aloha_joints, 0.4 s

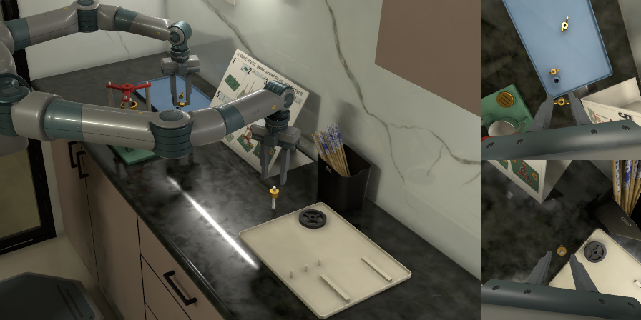R joints 92 53 -91 65 91 -90 -18, 696 -520 116, 0 1 -100, 50 -87 -1, 47. L joints 91 19 -96 70 -87 85 -54, 726 107 83, 0 0 -100, 97 -25 0, 38. Torso joints 668. Base. Camera -241 -1807 1140, 46 72 -52, 85 -53 1
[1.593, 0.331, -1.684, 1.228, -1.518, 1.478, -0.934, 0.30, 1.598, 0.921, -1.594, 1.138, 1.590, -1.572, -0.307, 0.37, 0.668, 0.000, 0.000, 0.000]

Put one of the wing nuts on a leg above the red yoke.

[1.670, 0.233, -1.657, 1.245, -1.464, 1.537, -0.306, 0.00, 1.599, 0.921, -1.594, 1.141, 1.590, -1.572, -0.305, 0.37, 0.668, 0.000, 0.000, 0.001]
